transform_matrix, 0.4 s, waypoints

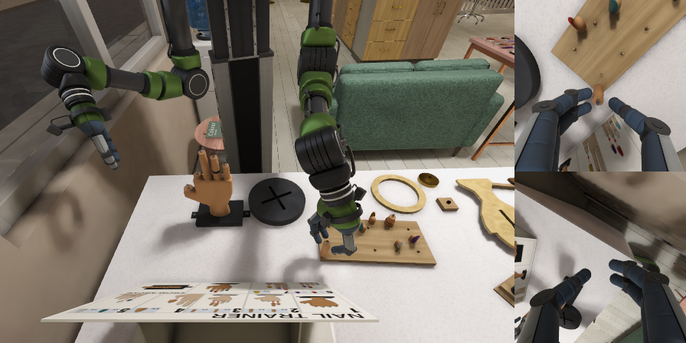R 353 -450 174, 20 7 -98, -92 -33 -21, 25, tips 0 -22 146, 12 21 147, -12 21 147. L 673 24 73, 0 0 -100, 94 34 0, 23, tips 0 20 145, 12 -20 146, -12 -19 146. Camera 920 -194 584, -70 16 -69, 26 97 -3
right matrix: 0.334 -0.922 0.195 0.353 -0.942 -0.327 0.068 -0.450 0.001 -0.207 -0.978 0.174; gripper: 0.025; thumb: 0.000 -0.022 0.146; index: 0.012 0.021 0.147; middle: -0.012 0.021 0.147
left matrix: -0.344 0.939 0.003 0.673 0.939 0.344 0.001 0.024 0.000 0.003 -1.000 0.073; gripper: 0.023; thumb: 0.000 0.020 0.145; index: 0.012 -0.020 0.146; middle: -0.012 -0.019 0.146

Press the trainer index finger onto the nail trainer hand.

right matrix: 0.334 -0.922 0.195 0.353 -0.942 -0.327 0.068 -0.450 0.001 -0.206 -0.978 0.174; gripper: 0.026
left matrix: -0.344 0.939 0.004 0.672 0.939 0.344 0.001 0.024 -0.001 0.004 -1.000 0.059; thumb: 0.000 0.021 0.145; index: 0.012 -0.019 0.147
